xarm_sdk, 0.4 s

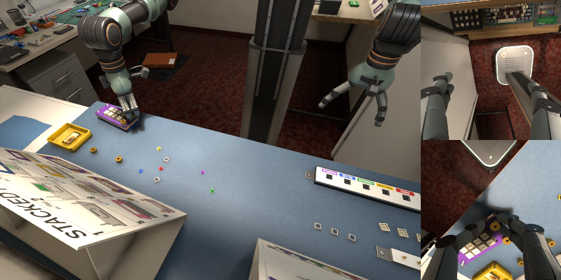R 373 -356 47, 0 0 -100, 69 73 0, 21, tips 0 -19 145, 12 18 147, -12 20 147. L 173 263 62, -1 -1 -100, -13 -99 1, 126, tips 0 75 145, 12 -74 147, -12 -74 147. Base. Camera 749 74 471, -61 -27 -75, -37 93 -3
right.set_servo_cartesian([373.5, -356.0, 47.2, 180.0, 0.1, 136.7])
right.set_gripper_position(142)
right.move_thumb(0.0, -18.9, 145.3)
right.move_index(11.5, 18.3, 147.0)
right.move_middle(-11.5, 20.3, 147.0)
left.set_servo_cartesian([172.9, 263.0, 62.2, 179.6, 0.4, -7.5])
left.set_gripper_position(850)
left.move_thumb(0.0, 75.1, 145.4)
left.move_index(11.5, -74.1, 146.5)
left.move_middle(-11.5, -74.1, 146.5)
base.move(0.0, 0.0, 0.0)

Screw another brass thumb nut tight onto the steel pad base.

right.set_servo_cartesian([377.8, -356.4, 62.9, 180.0, 0.1, 135.9])
right.set_gripper_position(128)
right.move_thumb(0.0, -18.5, 145.5)
right.move_index(11.5, 17.7, 147.2)
right.move_middle(-11.5, 16.1, 146.1)
left.set_servo_cartesian([172.9, 262.9, 62.2, 179.5, 0.4, -7.5])
base.move(0.0, 0.1, 0.0)
